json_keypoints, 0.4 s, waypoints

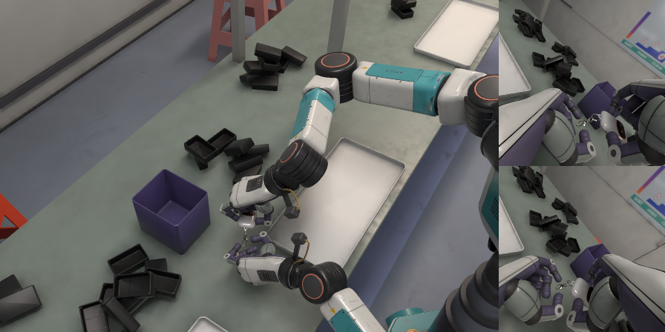R 559 -186 138, 0 0 -100, 94 -34 0, 13, tips 18 25 105, 18 72 104, 7 33 70, -8 28 65, -16 31 57. L 569 -162 104, 8 -94 -33, -96 -16 22, 8, tips 17 -29 104, 18 -67 105, 7 -36 86, -9 -31 78, -18 -32 70. Camera 669 436 1020, -12 -66 -74, -98 19 0
{"right": {"points": [559.0, -185.5, 258.2, 543.5, -180.1, 138.2, 574.2, -191.2, 138.2], "thumb": [17.6, 24.7, 104.7], "index": [17.8, 72.2, 104.5], "middle": [7.0, 32.7, 69.8], "ring": [-7.6, 28.4, 64.5], "little": [-16.5, 31.0, 56.6]}, "left": {"points": [559.4, -49.1, 143.1, 556.0, -164.3, 106.8, 582.8, -159.8, 100.8], "thumb": [17.4, -28.7, 103.7], "index": [17.6, -67.0, 105.1], "middle": [6.6, -36.1, 86.0], "ring": [-9.1, -31.3, 78.3], "little": [-18.1, -32.3, 69.5]}}

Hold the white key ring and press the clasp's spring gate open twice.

{"right": {"points": [559.0, -185.6, 258.3, 549.2, -182.3, 138.3, 568.5, -189.3, 138.3], "thumb": [17.3, 32.4, 101.8], "index": [19.0, 63.6, 101.4], "middle": [7.0, 32.8, 69.4], "ring": [-7.9, 28.3, 63.2], "little": [-15.8, 31.1, 57.5]}, "left": {"points": [559.4, -49.1, 143.1, 556.1, -164.3, 106.8, 582.7, -159.9, 100.9], "thumb": [17.4, -28.9, 103.7], "index": [17.3, -67.3, 105.3], "middle": [6.6, -36.3, 86.4], "ring": [-9.2, -31.1, 77.7], "little": [-18.0, -32.6, 70.3]}}
